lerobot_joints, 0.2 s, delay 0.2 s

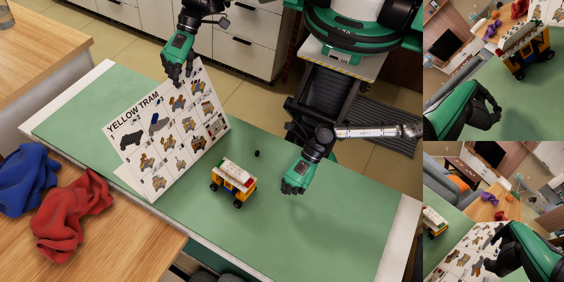R joints 41 61 -16 111 58 -89 26, 501 -338 333, 0 0 -100, 100 0 0, 23, tips 15 20 124, 15 73 126, 7 44 74, -10 40 66, -21 39 60. L joints 63 35 -91 98 27 -60 72, 500 53 55, 0 -1 -100, -99 14 0, 4, tips 15 -33 124, 16 -58 125, 7 -45 63, -10 -43 56, -22 -42 51. Torso joints 339. Base. Camera 1111 146 1017, -53 -33 -78, -53 85 0
{"right_j1.pos": 41.3, "right_j2.pos": 60.9, "right_j3.pos": -16.2, "right_j4.pos": 110.8, "right_j5.pos": 57.9, "right_j6.pos": -88.7, "right_j7.pos": 25.8, "right_grip.pos": 24, "right_thumb_x.pos": 15.3, "right_thumb_y.pos": 20.2, "right_thumb_z.pos": 124.1, "right_index_x.pos": 15.1, "right_index_y.pos": 73.0, "right_index_z.pos": 125.8, "right_middle_x.pos": 6.7, "right_middle_y.pos": 43.6, "right_middle_z.pos": 74.1, "right_ring_x.pos": -10.1, "right_ring_y.pos": 40.4, "right_ring_z.pos": 65.9, "right_little_x.pos": -21.3, "right_little_y.pos": 39.0, "right_little_z.pos": 59.8, "left_j1.pos": 63.4, "left_j2.pos": 34.6, "left_j3.pos": -90.5, "left_j4.pos": 97.7, "left_j5.pos": 27.4, "left_j6.pos": -60.5, "left_j7.pos": 72.2, "left_grip.pos": 4, "left_thumb_x.pos": 15.3, "left_thumb_y.pos": -33.0, "left_thumb_z.pos": 124.1, "left_index_x.pos": 15.8, "left_index_y.pos": -58.2, "left_index_z.pos": 125.0, "left_middle_x.pos": 6.6, "left_middle_y.pos": -45.4, "left_middle_z.pos": 63.0, "left_ring_x.pos": -10.3, "left_ring_y.pos": -43.0, "left_ring_z.pos": 55.7, "left_little_x.pos": -21.9, "left_little_y.pos": -41.6, "left_little_z.pos": 50.9, "t1.pos": 339.0, "forward.pos": 0.0, "left.pos": 0.0, "turn_left.pos": 0.0}

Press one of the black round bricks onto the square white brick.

{"right_j1.pos": 41.1, "right_j2.pos": 60.9, "right_j3.pos": -16.1, "right_j4.pos": 110.8, "right_j5.pos": 57.9, "right_j6.pos": -88.5, "right_j7.pos": 25.7, "right_grip.pos": 24, "right_thumb_x.pos": 15.2, "right_thumb_y.pos": 20.3, "right_thumb_z.pos": 124.1, "right_index_x.pos": 15.1, "right_index_y.pos": 72.8, "right_index_z.pos": 125.8, "right_middle_x.pos": 6.7, "right_middle_y.pos": 43.7, "right_middle_z.pos": 74.3, "right_ring_x.pos": -10.1, "right_ring_y.pos": 40.5, "right_ring_z.pos": 65.5, "right_little_x.pos": -21.6, "right_little_y.pos": 39.0, "right_little_z.pos": 59.2, "left_j1.pos": 69.2, "left_j2.pos": 33.3, "left_j3.pos": -88.5, "left_j4.pos": 100.7, "left_j5.pos": 33.9, "left_j6.pos": -66.4, "left_j7.pos": 70.3, "left_grip.pos": 0, "left_thumb_x.pos": 16.1, "left_thumb_y.pos": -46.8, "left_thumb_z.pos": 119.6, "left_index_x.pos": 17.8, "left_index_y.pos": -45.3, "left_index_z.pos": 120.0, "left_middle_x.pos": 6.6, "left_middle_y.pos": -45.5, "left_middle_z.pos": 63.0, "left_ring_x.pos": -10.6, "left_ring_y.pos": -43.4, "left_ring_z.pos": 55.5, "left_little_x.pos": -21.5, "left_little_y.pos": -41.5, "left_little_z.pos": 50.9, "t1.pos": 339.5, "forward.pos": 0.0, "left.pos": -0.1, "turn_left.pos": 0.0}
